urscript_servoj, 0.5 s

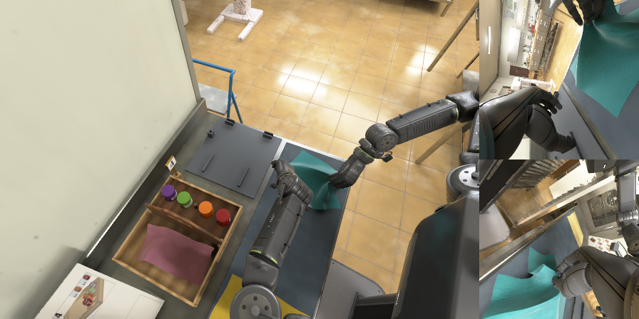R joints 58 100 -83 141 102 -34 -77, 320 -247 82, 40 3 -91, -10 100 -1, 0, tips 14 39 101, 17 50 105, 3 46 104, -11 43 102, -23 45 92. L joints 85 11 -96 98 48 -48 9, 504 -143 111, 50 2 -87, -9 100 -3, 50, tips 13 -8 104, 18 -70 105, 3 -71 105, -11 -71 102, -23 -73 92. Torso joints 757. Base. Camera 391 239 857, 29 -44 -85, -86 -51 -3
servoj([1.0175, 1.7374, -1.4427, 2.4593, 1.7782, -0.5921, -1.3513]) # right
rq_move(255) # right
set_thumb([0.014, 0.039, 0.101]) # right
set_index([0.017, 0.050, 0.105]) # right
set_middle([0.003, 0.046, 0.104]) # right
set_ring([-0.011, 0.043, 0.102]) # right
set_little([-0.023, 0.045, 0.092]) # right
servoj([1.4758, 0.1915, -1.6797, 1.7100, 0.8415, -0.8345, 0.1535]) # left
rq_move(98) # left
set_thumb([0.013, -0.008, 0.104]) # left
set_index([0.018, -0.070, 0.105]) # left
set_middle([0.003, -0.071, 0.105]) # left
set_ring([-0.011, -0.071, 0.102]) # left
set_little([-0.023, -0.073, 0.092]) # left
set_torso([0.757])
set_base([0.000, 0.000, 0.0000])

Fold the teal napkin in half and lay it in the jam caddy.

servoj([1.0740, 1.7690, -1.3679, 2.4116, 1.9566, -0.7565, -1.4063]) # right
set_thumb([0.014, 0.047, 0.098]) # right
set_index([0.017, 0.040, 0.102]) # right
set_middle([0.003, 0.044, 0.103]) # right
set_ring([-0.011, 0.044, 0.102]) # right
rq_move(96) # left
set_index([0.018, -0.071, 0.105]) # left
set_middle([0.003, -0.070, 0.105]) # left
set_ring([-0.010, -0.071, 0.102]) # left
set_base([0.000, 0.000, -0.0001])
